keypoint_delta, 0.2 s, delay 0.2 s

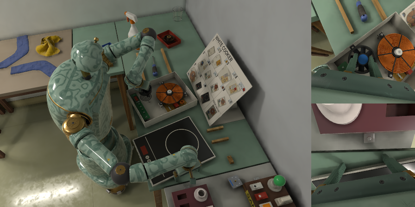R 107 1141 424, 4 100 -1, -92 3 -40, 110. L -115 1050 938, 20 86 48, 91 1 -41, 32. Base. Camera 1159, -4 79 61, 100 5 0

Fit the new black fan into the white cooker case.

R500500500 L499521502472500510529502484 B500500500
